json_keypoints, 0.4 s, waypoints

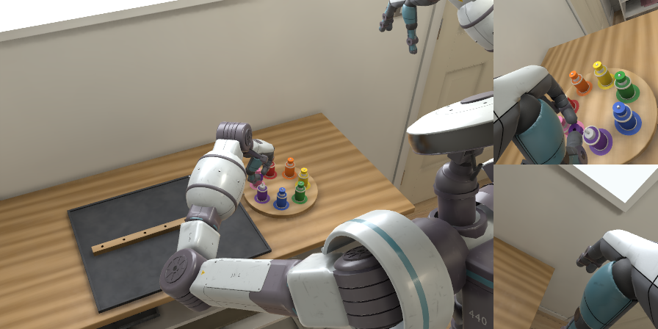R 694 -401 531, 0 0 -100, 99 -14 0, 119, tips 21 -14 152, 30 130 154, 6 130 155. L 771 2 112, 0 1 -100, -48 88 1, 5, tips 24 -39 133, 27 -73 135, 9 -55 81. Camera -356 694 1272, 66 -38 -64, -49 -87 1
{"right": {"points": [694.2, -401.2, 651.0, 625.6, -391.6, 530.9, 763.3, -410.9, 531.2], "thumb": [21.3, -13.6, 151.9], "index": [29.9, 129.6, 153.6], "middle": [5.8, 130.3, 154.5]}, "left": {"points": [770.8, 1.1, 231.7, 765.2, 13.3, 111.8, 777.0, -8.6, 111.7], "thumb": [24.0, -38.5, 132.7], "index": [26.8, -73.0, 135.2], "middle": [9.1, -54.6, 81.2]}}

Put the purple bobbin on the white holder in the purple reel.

{"right": {"points": [694.4, -400.6, 651.2, 625.8, -391.3, 531.0, 763.6, -410.0, 531.3], "thumb": [21.2, -13.5, 151.9]}, "left": {"points": [768.4, -5.0, 221.6, 763.8, 4.5, 101.7, 773.3, -13.0, 101.6], "thumb": [24.3, -41.4, 131.5], "index": [26.9, -69.9, 133.9], "middle": [9.1, -54.6, 81.1]}}
